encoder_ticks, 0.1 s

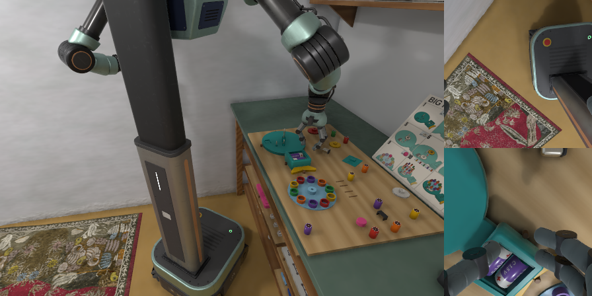R joints -36 49 104 44 -64 108, 245 -446 89, 0 0 -100, -11 -99 0, 31, tips 0 -25 146, 12 23 146, -12 23 147. L joints -48 16 127 11 -77 90, 159 281 111, 0 0 -100, -17 -99 0, 126, tips 0 75 145, 12 -74 147, -12 -74 147. Torso joints 919. Base. Camera -622 -605 608, 70 47 -54, 53 -84 -4
1642,2611,3230,2544,1321,3274,31,0,-25,146,12,23,146,-12,23,147,1498,2234,3492,2173,1168,3076,126,0,75,145,12,-74,147,-12,-74,147,919,0,0,2048

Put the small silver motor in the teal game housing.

1709,2590,3172,2556,1292,2945,31,0,-25,145,12,23,146,-12,24,147,1497,2235,3491,2173,1168,3076,126,0,75,145,12,-74,147,-12,-74,147,919,0,0,2048
